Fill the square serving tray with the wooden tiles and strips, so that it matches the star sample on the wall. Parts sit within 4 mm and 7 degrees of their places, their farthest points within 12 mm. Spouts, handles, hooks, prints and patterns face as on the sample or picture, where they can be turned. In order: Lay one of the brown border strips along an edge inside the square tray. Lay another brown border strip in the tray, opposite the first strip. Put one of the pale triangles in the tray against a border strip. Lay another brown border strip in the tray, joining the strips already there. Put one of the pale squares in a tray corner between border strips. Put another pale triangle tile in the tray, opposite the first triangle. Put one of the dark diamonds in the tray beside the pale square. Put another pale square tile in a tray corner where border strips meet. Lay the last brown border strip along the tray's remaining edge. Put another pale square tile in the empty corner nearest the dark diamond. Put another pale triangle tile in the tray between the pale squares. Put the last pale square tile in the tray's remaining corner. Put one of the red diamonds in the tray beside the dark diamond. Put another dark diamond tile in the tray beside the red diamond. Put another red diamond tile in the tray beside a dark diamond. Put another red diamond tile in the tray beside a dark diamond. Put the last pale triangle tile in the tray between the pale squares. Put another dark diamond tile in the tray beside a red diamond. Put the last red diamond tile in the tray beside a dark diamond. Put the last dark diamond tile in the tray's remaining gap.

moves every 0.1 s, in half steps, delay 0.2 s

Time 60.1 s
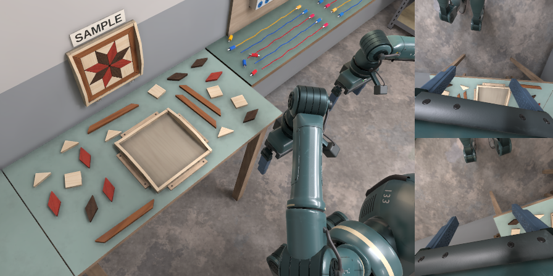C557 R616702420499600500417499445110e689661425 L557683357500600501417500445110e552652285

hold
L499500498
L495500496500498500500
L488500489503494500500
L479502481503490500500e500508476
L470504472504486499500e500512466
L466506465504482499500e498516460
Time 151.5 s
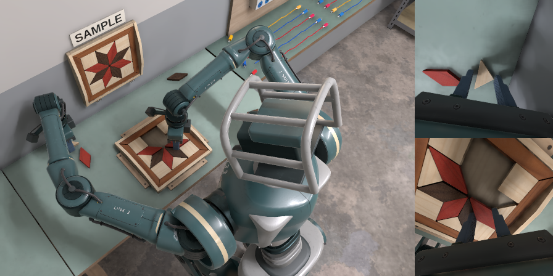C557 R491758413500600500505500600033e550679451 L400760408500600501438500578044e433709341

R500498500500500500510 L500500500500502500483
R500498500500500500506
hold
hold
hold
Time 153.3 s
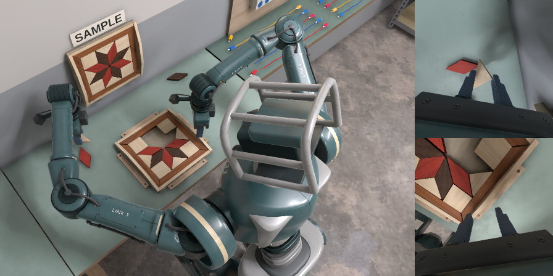C557 R516750425499600500488500599046e577676461 L416750409500600500502500600033e432705337

R587502544501482497500 L555500508500568500500
R588500545501484497500 L555500506500568500500
R588500545500484500500 L555500508499568498500
R588500545500484500500 L555500508499568498500
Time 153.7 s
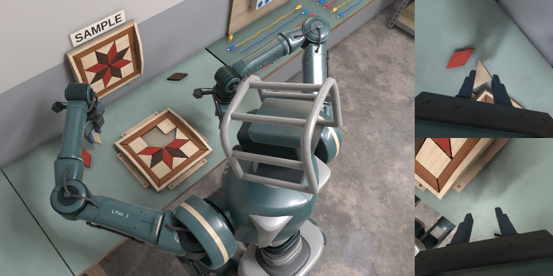C557 R532750433499600500477500597046e599680465 L426750411500600500544500590033e432706336

R583500541501484497500e604540484 L555502511500570500500
R574500536501484497500e592540478 L554502509500570500500
R560504530502488499500e574540478 L552500510499568498500
R548514525500492500500 L552500510499568498500
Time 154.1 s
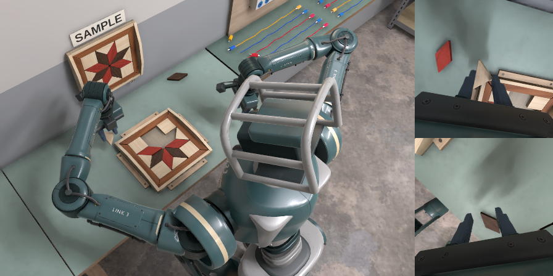C557 R551750443499600500464500593046e622690462 L439750413500600500585500552033e432706338

R534520519500494500500 L553500511500568500500
R521522512501496497500 L552500510500568500500
R512516505 L551498512500568500500
R503508501500498500500 L551500512499568498500
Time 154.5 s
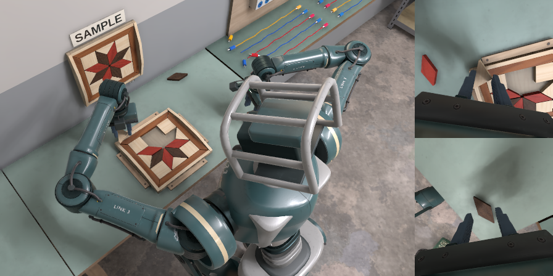C557 R557754446499600500461500592046e632697459 L449750415500600500599500511033e434706342

R500502500 L551500512500568500500
R500500500500500500500 L549500513500570500500
L547500512500566500500
L541500511499558498500
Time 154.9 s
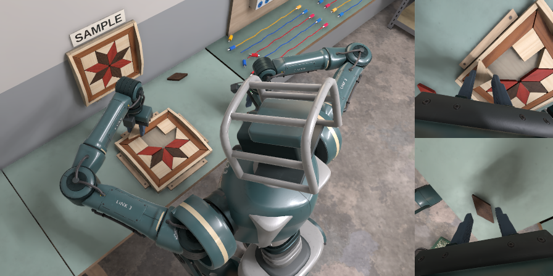C557 R558755446499600500460500592046e632698458 L460750418500600500590500457033e436706347

L534504510499548498500
L526512507500538500500
L519518506500526500500
L511520504502516499500
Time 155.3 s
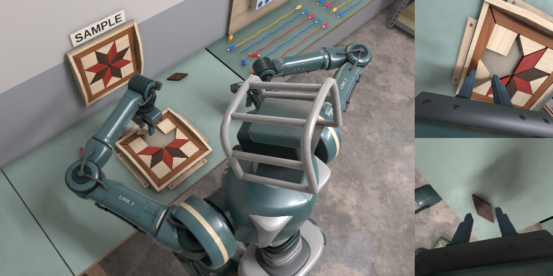C557 R558755446499600500460500592046e632698458 L467751420500600500572500430033e438707352

L505516502502508499500
L503510501500504500500
hold
L500500500
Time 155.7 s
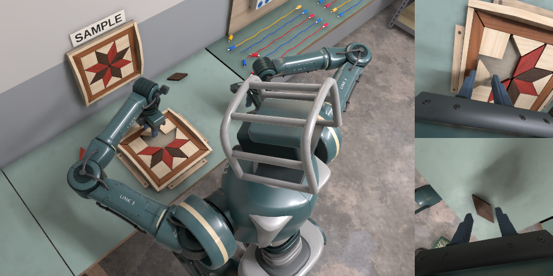C557 R558755446499600500460500592046e632698458 L468754420500600500568500426033e438709352

hold
R500506500 L500502500
R500516500 L500508500
R500524500 L500514500
R500524500 L500514500
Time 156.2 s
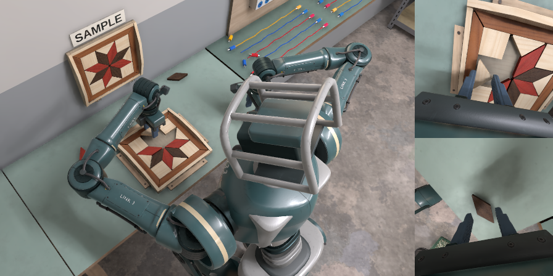C557 R558755446499600500460500592046e632698459 L468755420500600500567500426033e438709352

R502518499 L498512501
R500512500 L498510501
R500508500 L498508501
L497506504
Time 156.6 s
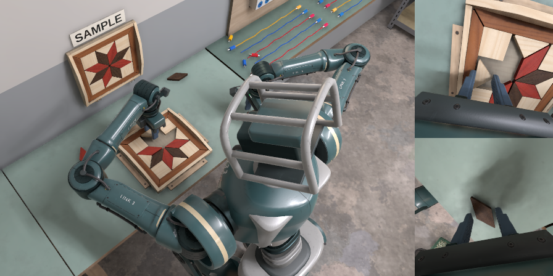C557 R558760446499600500460500592046e632699459 L468758420500600500567500426033e438710352

hold
hold
hold
R500500500500500500480 L500500500500500500510
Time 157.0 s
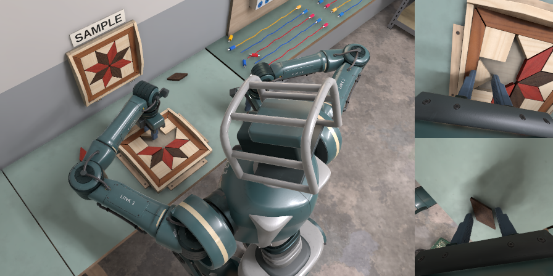C557 R558761446500600500460500592046e632699459 L468758421500600500568500426033e438711352

L500500500500500500506
hold
hold
hold
